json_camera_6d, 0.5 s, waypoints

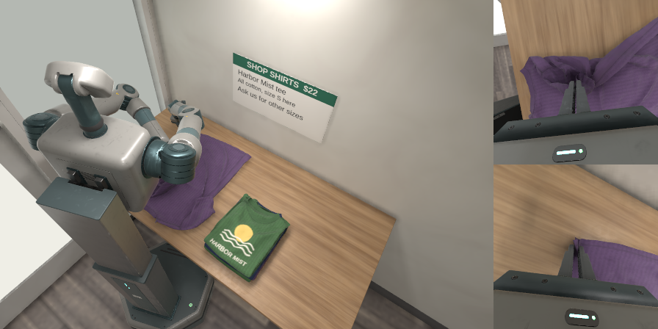R -363 -198 1814, 10 43 90, 94 25 -22, 11. L -417 64 1491, -26 47 84, 57 -63 53, 4. Base. Camera 1319, 4 -63 -78
{"right": {"position": [-0.363, -0.198, 1.814], "rotation": [0.319, -0.866, 0.384, 0.942, 0.248, -0.225], "gripper": 0.011}, "left": {"position": [-0.417, 0.064, 1.491], "rotation": [-0.778, -0.619, 0.109, 0.573, -0.628, 0.527], "gripper": 0.004}, "base": [0.000, 0.000, 0.000]}

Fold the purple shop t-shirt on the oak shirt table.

{"right": {"position": [-0.369, -0.199, 1.816], "rotation": [0.318, -0.869, 0.378, 0.943, 0.248, -0.223], "gripper": 0.005}, "left": {"position": [-0.416, 0.064, 1.491], "rotation": [-0.777, -0.619, 0.114, 0.573, -0.622, 0.533], "gripper": 0.000}, "base": [0.000, 0.000, 0.000]}
